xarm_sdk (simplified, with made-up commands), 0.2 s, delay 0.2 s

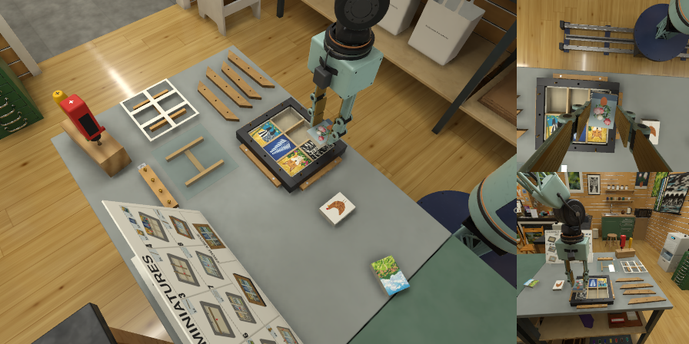R 519 -501 940, 0 3 -100, 6 100 3, 54. Base. Camera 976 -209 1583, -32 -39 -86, -78 62 1
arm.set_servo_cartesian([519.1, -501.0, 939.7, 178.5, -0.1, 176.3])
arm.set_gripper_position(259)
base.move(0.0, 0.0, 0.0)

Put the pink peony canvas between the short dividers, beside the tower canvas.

arm.set_servo_cartesian([521.1, -570.6, 907.5, 179.9, 0.4, 180.5])
arm.set_gripper_position(231)
